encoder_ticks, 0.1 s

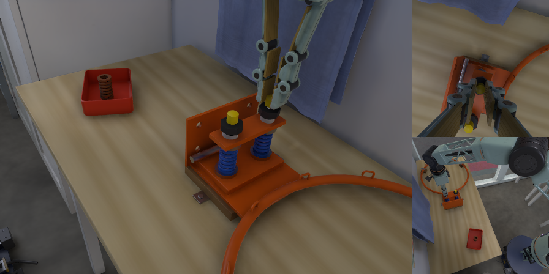R joints -49 57 61 0 62 131, 689 757 180, 0 0 -100, 99 14 0, 16. Torso joints 160. Camera 1007 358 465, -61 50 -62, 60 80 5
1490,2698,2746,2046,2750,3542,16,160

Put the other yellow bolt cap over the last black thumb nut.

1491,2699,2746,2046,2750,3542,33,160
